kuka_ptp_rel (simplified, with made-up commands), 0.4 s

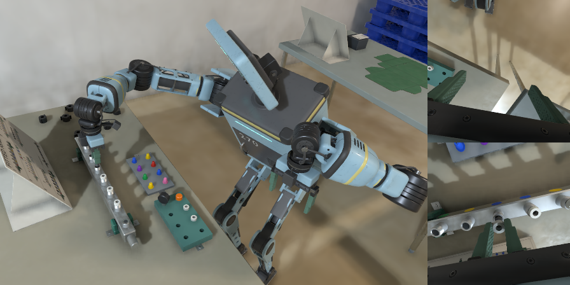R joints 140 45 -106 71 -77 91 -139, 615 -360 128, -1 0 -100, 27 96 0, 20. L joints 159 63 -92 120 120 -107 62, 382 290 257, 0 1 -100, 0 100 1, 110. Torso joints 323. Base. Camera 1110 589 994, -62 -51 -60, -68 73 8

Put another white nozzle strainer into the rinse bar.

R: PTP_REL {A1 -0.54, A2 0.17, A3 -0.05, A4 0.28, A5 -0.25, A6 -0.57, A7 0.09}
R: GRIP(16.0)
